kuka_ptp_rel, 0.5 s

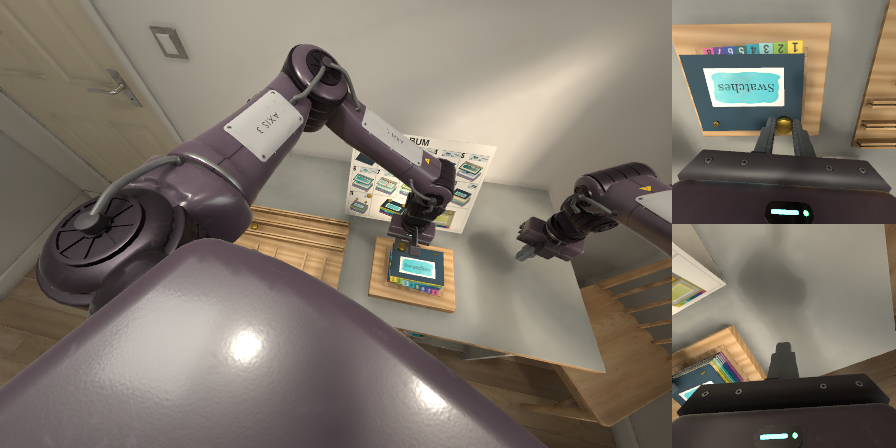R joints 92 12 -126 50 -62 23 126, 627 -175 160, 0 0 -100, 12 -99 0, 0. L joints 91 18 -125 85 -56 3 0, 486 92 106, 0 0 -100, -36 93 0, 23. Torso joints 857. Base. Head 39 58. Camera 112 43 753, 41 33 -85, 62 -78 0

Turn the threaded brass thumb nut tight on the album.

R: PTP_REL {A1 0.61, A2 0.06, A3 -0.79, A4 0.74, A5 0.51, A6 0.49, A7 0.73}
L: PTP_REL {A1 2.33, A2 -1.63, A3 -3.41, A4 0.77, A5 2.37, A6 1.84, A7 -59.13}
L: GRIP(0.0)
SET_torso({t1 -1.6})
